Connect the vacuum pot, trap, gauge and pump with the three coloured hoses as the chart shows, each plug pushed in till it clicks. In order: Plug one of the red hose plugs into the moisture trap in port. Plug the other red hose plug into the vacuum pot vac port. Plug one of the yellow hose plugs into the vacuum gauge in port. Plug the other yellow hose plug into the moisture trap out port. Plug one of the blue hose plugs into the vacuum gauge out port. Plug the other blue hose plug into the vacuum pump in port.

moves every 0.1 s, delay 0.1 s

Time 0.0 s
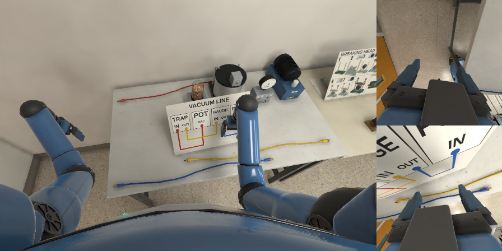C559 R552683350500600500600500505094e553648274 L360683342500600500600500504094e412636283

hold
L498500498500497501500
L495500494501492502494
L491501491501488503500
L489501489501485504490
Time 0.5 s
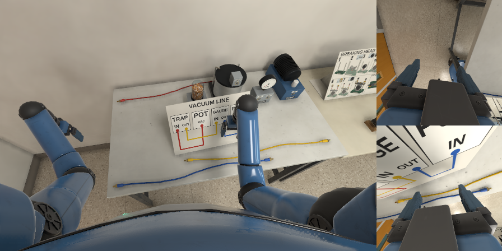C559 R552683350500600500600500505094e553648274 L359683341499600501599501510094e413637282

L488501489502483505500
L489501489502483505497
L488501488502483505500
L488501488501483505496
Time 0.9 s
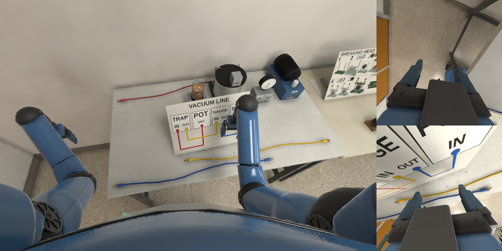C559 R552683350500600500600500505094e553648274 L353684335490600502592508537081e414639278

L489501488501483504500
L488500488502483505496
L488501488502483505500
L489501488501483504496
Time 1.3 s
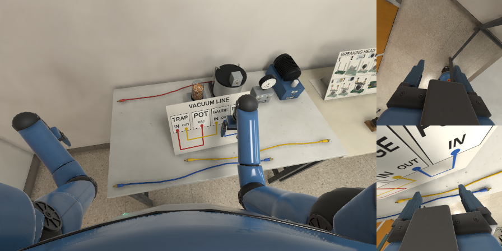C559 R552683350500600500600500505094e553648274 L348685330483599501578513561073e415640275

L489501488501484504500
L488501488501484505497
L488501488502483505500
L488500488502483505496
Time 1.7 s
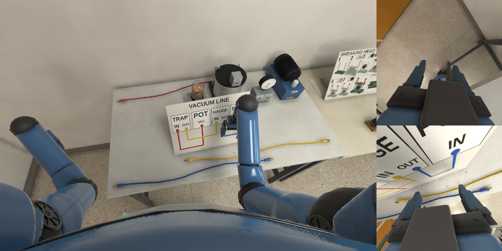C559 R552683350500600500600500505094e553648274 L343685325477597497559517579066e415641273

L489500488501483505500
L489501487501483505496
L489501487502483505500
L489501487502483505497
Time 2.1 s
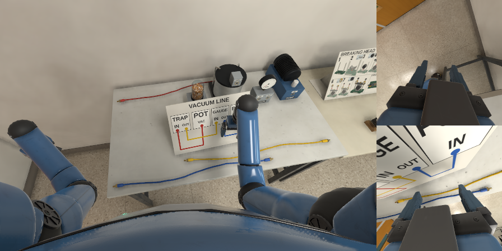C559 R552683350500600500600500505094e553648274 L338686319471595493535518592058e415642272

L489501487501484504500
L489501488501484504496
L489500488502483505500
L489500487502483505496
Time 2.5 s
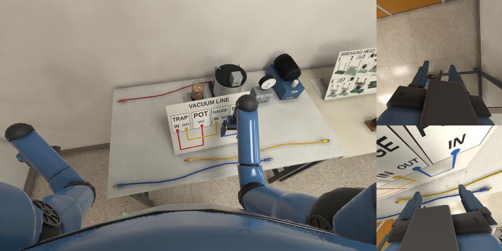C559 R552683350500600500600500505094e553648274 L333686313467593487509517598051e414641271

L489501487501483505500
L489501488501483505497
L489500487501484504500
L490500487502484504496
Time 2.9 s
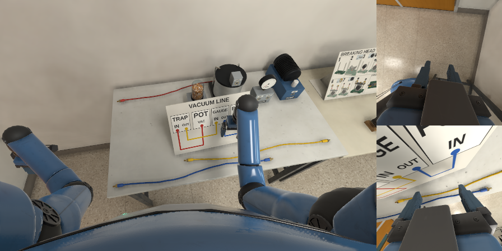C559 R552683350500600500600500505094e553648274 L328687308464591480482515597044e412641271

L490501487502483505500
L490501487501483505496
L489500487501483505500
L489500488502483505497
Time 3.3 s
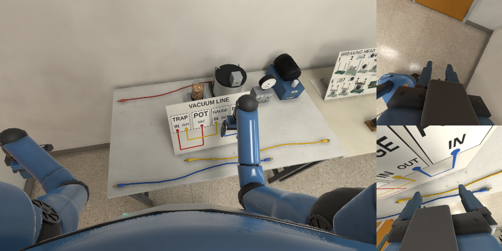C559 R552683350500600500600500505094e553648274 L323687302464589472457510589036e409640271

L490501487502483505500
L490501487502483504497
L491500488501484504500
L492500489501486504500
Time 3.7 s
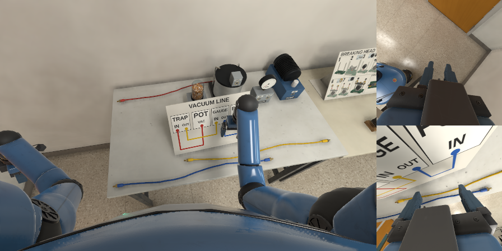C559 R552683350500600500600500505094e553648274 L319687296467588466434504575030e406637272

L493500491501489503500
L495500493501492502500
L498500496500495502500
L499500499500498501500
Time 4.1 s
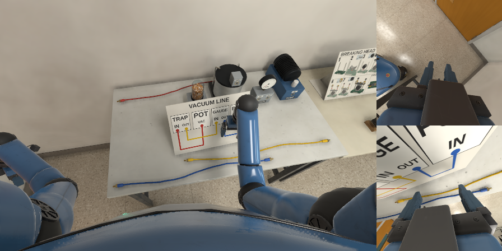C559 R552683350500600500600500505094e553648274 L316688293468587462423500564030e402636273

hold
hold
hold
B502500497
B506499489
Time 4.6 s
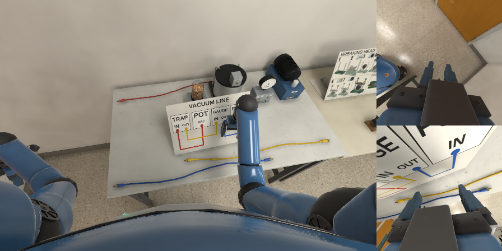C559 R552683350500600500600500505094e553648274 L316688293468587461422500563030e402635273

B513498477
B519497467
B524497458
B528496450
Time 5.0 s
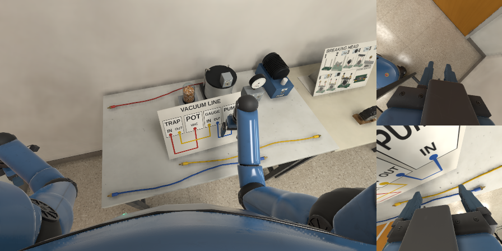C558 R552683351500600500600500505094e552648274 L316688293468587462423500563030e402635271

B531495443
B533494440
B534494438
B534494439
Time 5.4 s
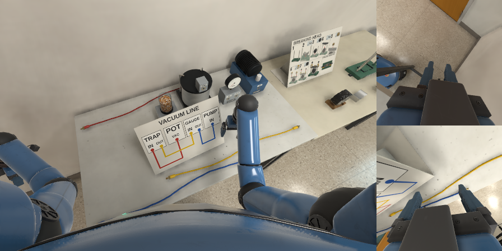C559 R552683350500600500600500505094e552648273 L316688293469587461423500563030e401635268

B532495442
B529496446
B526496453
B521497462
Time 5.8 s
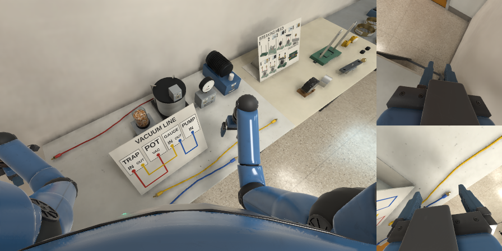C559 R552684350500600500600500505094e552648273 L316688292468587461423500563030e402635272

B515498472
B509499482
hold
hold
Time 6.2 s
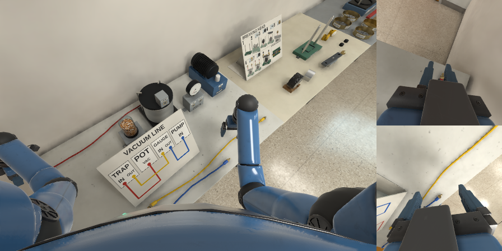C559 R552684350500600500600500505094e552648273 L316688292468586461423500563030e402635271

hold
hold
hold
hold
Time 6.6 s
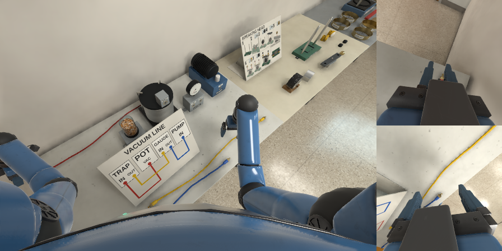C559 R552683351500600500600500505094e553648274 L316688293468587461423500563030e402635273

hold
hold
hold
L504508512500503500500
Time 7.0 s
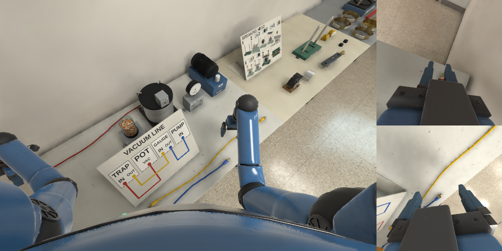C559 R552683350500600500600500505094e553648274 L316688293468587461423500563030e402635273

L508517525500505500500
L509520530500506500500
L509519529500506500500
L507515521500504500500
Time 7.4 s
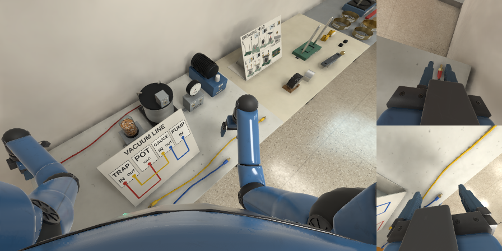C559 R552683350500600500600500505094e553648274 L319695303466587464427500569030e403634276

L504509513501503500500
L502503506
hold
hold
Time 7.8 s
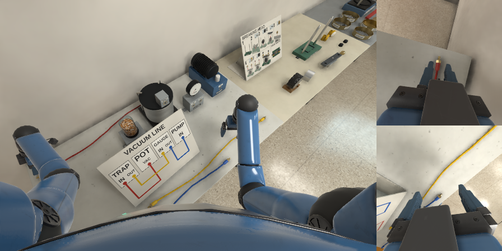C559 R552683350500600500600500505094e553648274 L321698308464587465430500571030e403633279

hold
L500500500
hold
hold
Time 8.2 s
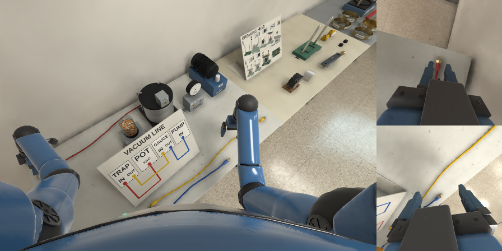C559 R552683350500600500600500505094e553648274 L321698308464587465430500571030e403633279

hold
L499510499500499500497
L499521499499498500500
L499524500
L499521501500499500500
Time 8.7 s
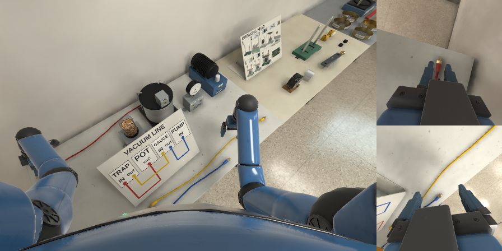C559 R552683350500600500600500505094e553648274 L320703308465587464429500570027e401631281

L500516500
L501510500
L501504500
L500501500
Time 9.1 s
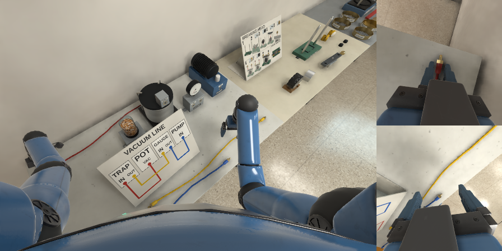C559 R552683350500600500600500505094e553648274 L320711308465586463428501569027e398628283

hold
L500500500500500500473
hold
hold
hold
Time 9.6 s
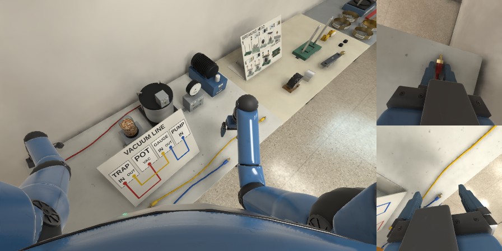C559 R552683350500600500600500505094e553648274 L320711308465586464428500569027e397627284

hold
hold
hold
hold
R499499501501499502500 L494485498501505500500
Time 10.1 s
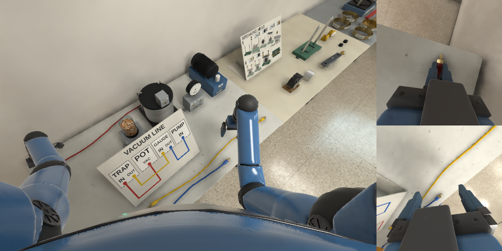C559 R552683350500600500600500505094e553648274 L320711308465586464428500569014e397627284

R497499502502497503497 L488469495501509500500
R497498502502496505500 L484458493500512500500
R496497503502496506494 L482451493500514501500
R496497504503495507500 L483448494499514502500
